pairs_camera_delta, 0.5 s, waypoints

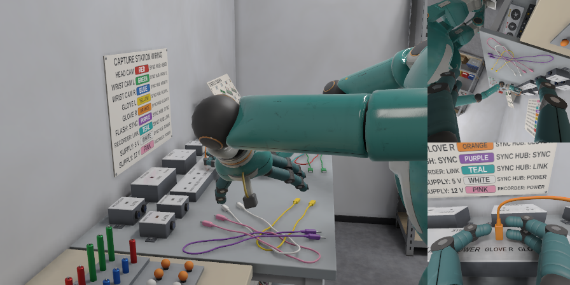R -32 54 1546, -98 -3 21, 21 -25 95, 21, tips 0 -20 130, 12 18 130, -12 18 130. L 83 83 799, 33 47 82, -94 24 24, 126, tips 0 75 145, 12 -74 147, -12 -74 147. Base. Camera 1275, -3 -97 -24

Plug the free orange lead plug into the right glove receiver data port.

R: position x=+22 y=-14 z=-9 rotation rx=+0.0 ry=+0.1 rz=-0.2 grip=+5 thumb thumb_x=+0 thumb_y=-3 thumb_z=-1 index index_x=+0 index_y=+2 index_z=+0 middle middle_x=+0 middle_y=+2 middle_z=+0 | L: position x=+0 y=+1 z=+0 rotation rx=+0.0 ry=+0.0 rz=-0.1 | base forward=+0 left=+0 turn_left=+0.0
